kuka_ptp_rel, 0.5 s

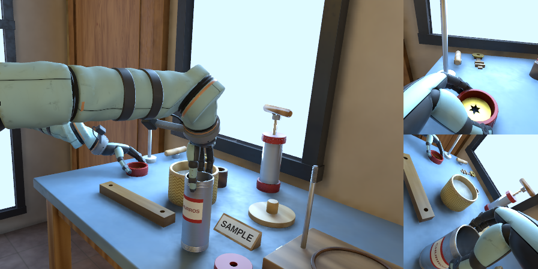R joints 40 106 -32 81 149 -69 -23, 496 -525 143, 0 0 -100, 87 49 0, 52, tips 13 5 105, 18 70 105, 3 70 106. L joints 80 24 -72 83 34 -62 150, 625 -115 19, 26 -72 -64, -94 -34 0, 62, tips 13 -4 104, 18 -78 106, 3 -79 105. Torso joints 182. Base. Camera 58 -967 387, 68 69 -24, 72 -69 7

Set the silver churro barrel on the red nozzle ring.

R: PTP_REL {A1 2.77, A2 0.25, A3 1.49, A4 -0.23, A5 0.66, A6 -4.52, A7 2.81}
R: GRIP(34.8)
R: SET_thumb({thumb_x 1.1, thumb_y 15.0, thumb_z -2.0})
R: SET_index({index_x -0.8, index_y -10.2, index_z -0.9})
R: SET_middle({middle_x -0.1, middle_y -5.6, middle_z -1.6})
L: PTP_REL {A1 -0.04, A2 0.09, A3 0.02, A4 0.10, A5 -0.01, A6 0.00, A7 0.02}
L: GRIP(47.0)
L: SET_thumb({thumb_x -0.1, thumb_y -0.9, thumb_z -0.5})
L: SET_index({index_x -0.8, index_y 2.1, index_z -0.7})
L: SET_middle({middle_x 0.0, middle_y 1.3, middle_z 0.0})
